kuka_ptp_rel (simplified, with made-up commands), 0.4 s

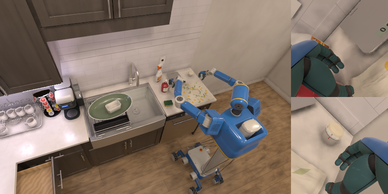R joints 67 49 -59 63 61 -56 33, 768 -267 985, 0 0 -100, 100 -2 0, 40, tips 15 19 124, 21 75 125, 4 74 126. L joints 72 35 -61 58 52 -61 39, 779 153 984, 0 7 -100, -100 2 0, 41, tips 15 -19 124, 21 -75 125, 4 -75 125. Torso joints 656. Base. Camera -391 1103 2475, 57 -30 -77, -39 -92 7

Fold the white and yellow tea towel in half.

R: PTP_REL {A1 0.13, A2 -4.61, A3 -0.52, A4 -6.55, A5 -0.66, A6 2.52, A7 -1.79}
L: PTP_REL {A1 -0.89, A2 -3.60, A3 1.11, A4 -7.32, A5 1.56, A6 4.84, A7 -3.05}
L: GRIP(40.5)
